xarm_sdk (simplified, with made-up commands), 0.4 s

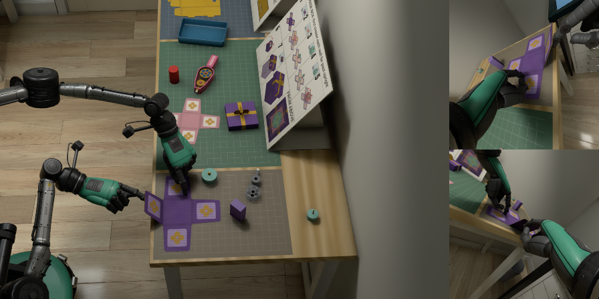R 498 110 818, 46 -13 -88, 84 -27 48, 0, tips 33 78 95, 29 110 121, 5 40 64, -10 38 59, -22 38 55. L 638 208 806, 3 -4 -100, -50 86 -5, 0, tips 32 -78 94, 29 -110 121, 6 -40 64, -10 -37 58, -22 -37 55. Base. Camera 705 -671 2154, 4 58 -81, 100 -6 1
right.set_servo_cartesian([498.4, 110.3, 818.0, 151.6, -0.8, 72.4])
right.set_gripper_position(0)
right.move_thumb(32.8, 78.4, 94.8)
right.move_index(28.7, 109.9, 121.2)
right.move_middle(5.4, 40.4, 64.1)
right.move_ring(-10.0, 38.0, 58.8)
right.move_little(-21.9, 37.6, 54.9)
left.set_servo_cartesian([638.2, 207.8, 805.8, -177.1, 0.3, -149.9])
left.set_gripper_position(0)
left.move_thumb(32.5, -78.2, 94.5)
left.move_index(28.8, -110.2, 121.3)
left.move_middle(5.8, -39.8, 64.3)
left.move_ring(-10.0, -37.4, 58.4)
left.move_little(-21.9, -37.5, 54.8)
base.move(0.0, 0.0, 0.0)

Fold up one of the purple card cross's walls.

right.set_servo_cartesian([548.6, 86.5, 836.7, 166.7, -0.8, 88.0])
right.move_thumb(32.9, 78.4, 95.5)
right.move_index(28.2, 110.2, 121.2)
right.move_middle(5.4, 40.4, 63.4)
right.move_little(-21.7, 37.7, 54.7)
left.set_servo_cartesian([637.7, 208.8, 801.9, -178.1, 0.4, -149.9])
left.move_thumb(32.4, -78.2, 94.5)
left.move_index(28.6, -106.4, 122.4)
left.move_middle(5.8, -39.8, 64.6)
left.move_ring(-10.1, -37.5, 58.3)
left.move_little(-21.6, -37.8, 54.8)
